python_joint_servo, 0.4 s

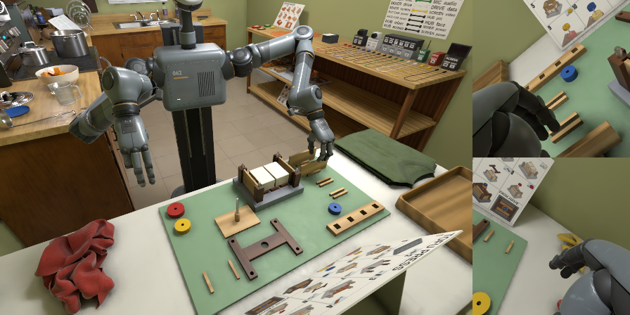R joints 42 51 -17 118 47 -101 44, 590 -223 254, 0 0 -100, 100 0 0, 96, tips 16 -12 122, 29 106 123, 6 107 124, -13 40 66. L joints 61 110 -85 131 49 -40 72, 516 383 104, 0 0 -100, -98 -17 0, 34, tips 17 -22 124, 26 -72 125, 6 -73 125, -13 -40 66. Torso joints 614. Camera 1155 -154 672, -76 25 -60, 31 95 0
right.servo_j([0.736, 0.885, -0.304, 2.067, 0.818, -1.756, 0.770])
right.gripper.move(0.096)
right.move_thumb(0.016, -0.012, 0.122)
right.move_index(0.029, 0.106, 0.123)
right.move_middle(0.006, 0.107, 0.124)
right.move_ring(-0.013, 0.040, 0.066)
left.servo_j([1.070, 1.913, -1.480, 2.278, 0.858, -0.701, 1.250])
left.gripper.move(0.034)
left.move_thumb(0.017, -0.022, 0.124)
left.move_index(0.026, -0.072, 0.125)
left.move_middle(0.006, -0.073, 0.125)
left.move_ring(-0.013, -0.040, 0.066)
torso.move(0.614)

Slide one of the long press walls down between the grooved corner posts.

right.servo_j([0.735, 0.886, -0.304, 2.068, 0.818, -1.756, 0.770])
right.move_thumb(0.017, -0.012, 0.122)
right.move_index(0.029, 0.105, 0.124)
left.servo_j([1.032, 1.873, -1.497, 2.257, 0.773, -0.696, 1.308])
left.gripper.move(0.017)
left.move_thumb(0.017, -0.031, 0.124)
left.move_index(0.024, -0.062, 0.125)
left.move_middle(0.006, -0.062, 0.125)
